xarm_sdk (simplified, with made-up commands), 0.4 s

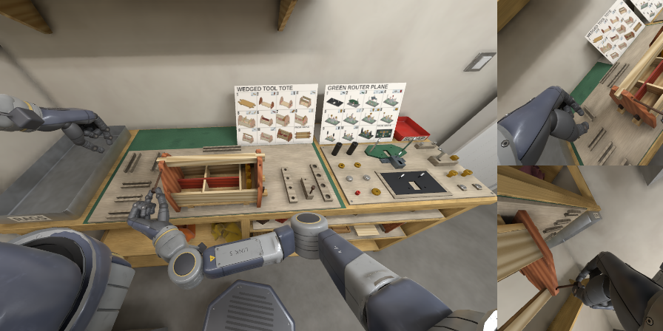R 322 321 208, 91 34 23, -26 91 -33, 1, tips 15 36 124, 16 58 125, 7 45 63, -11 43 56, -22 42 51. L 391 463 313, 9 -1 -100, -99 14 -9, 5, tips 15 -32 124, 16 -62 126, 6 -43 74, -10 -41 66, -21 -39 60. Base. Head 9 49. Camera 110 15 622, 65 10 -75, 15 -99 0
right.set_servo_cartesian([321.9, 321.3, 207.6, -55.3, 66.3, -37.2])
right.set_gripper_position(8)
right.move_thumb(15.3, 35.8, 124.1)
right.move_index(15.8, 58.5, 125.0)
right.move_middle(6.7, 44.9, 62.5)
right.move_ring(-10.5, 42.5, 55.7)
right.move_little(-21.8, 42.0, 50.7)
left.set_servo_cartesian([391.4, 462.8, 313.4, -175.0, 0.0, -97.8])
left.set_gripper_position(46)
left.move_thumb(15.3, -32.4, 124.3)
left.move_index(15.5, -61.7, 125.7)
left.move_middle(6.3, -43.5, 74.2)
left.move_ring(-10.0, -40.6, 65.8)
left.move_little(-21.3, -38.9, 59.5)
base.move(0.0, 0.0, 0.0)
head.move(8.7, 48.7)

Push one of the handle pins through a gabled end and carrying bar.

right.set_servo_cartesian([335.7, 323.8, 208.1, -55.1, 66.1, -37.3])
right.set_gripper_position(4)
right.move_thumb(16.8, 49.0, 119.3)
right.move_index(17.7, 46.4, 120.8)
right.move_middle(6.6, 44.9, 62.9)
right.move_ring(-10.1, 42.1, 56.0)
right.move_little(-21.0, 41.1, 51.2)
left.set_gripper_position(49)
left.move_thumb(14.7, -32.1, 124.4)
left.move_index(15.4, -61.2, 125.5)
left.move_middle(6.3, -43.8, 74.0)
left.move_ring(-9.9, -40.4, 65.1)
left.move_little(-21.4, -39.3, 59.1)
base.move(-0.1, 0.0, 0.0)
